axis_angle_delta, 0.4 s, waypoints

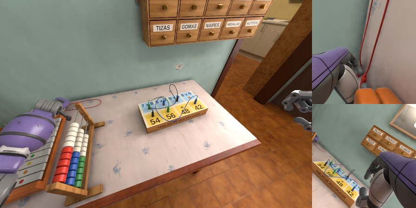R 400 -321 258, 38 37 -85, 60 60 53, 11, tips 17 28 107, 18 66 108, 6 43 74, -10 40 66. L 558 621 1, -1 67 -74, -99 -8 -7, 11, tips 17 -29 106, 18 -66 108, 6 -44 74, -10 -40 66. Base. Camera 191 7 469, 72 7 -69, 9 -100 0

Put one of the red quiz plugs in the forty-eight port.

right position: 0.0 0.0 0.0; gripper: 1.2; thumb: 0.0 -0.1 0.0; index: 0.0 0.0 0.0; middle: 0.0 0.0 0.0; ring: 0.0 0.0 0.0
left position: 0.0 0.0 -0.2; gripper: 0.6; thumb: 0.1 -0.4 0.0; index: 0.0 0.5 0.0; middle: 0.0 0.1 0.1; ring: 0.0 0.0 0.0
base: 0.0 0.0 0.0
